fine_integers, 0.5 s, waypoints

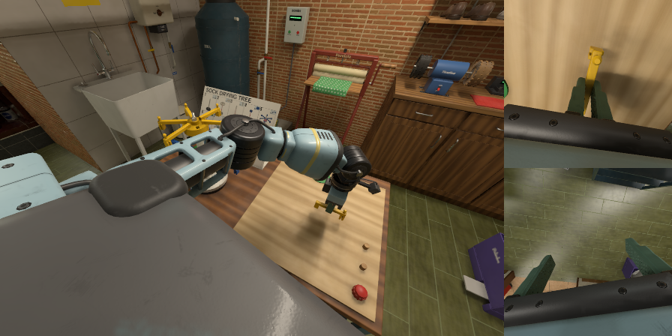R 367 -404 1198, 1 1 -100, 86 51 1, 110. L 559 72 890, 1 -1 -100, -99 -14 0, 11. Base. Head 39 44. Camera 107 52 1424, 56 46 -69, 63 -78 0
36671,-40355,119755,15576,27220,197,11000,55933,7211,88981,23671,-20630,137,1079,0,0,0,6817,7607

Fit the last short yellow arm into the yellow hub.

36657,-40338,119735,15577,27222,190,11000,52765,14902,97470,22296,-22049,179,0,2,-1,1,6804,7598
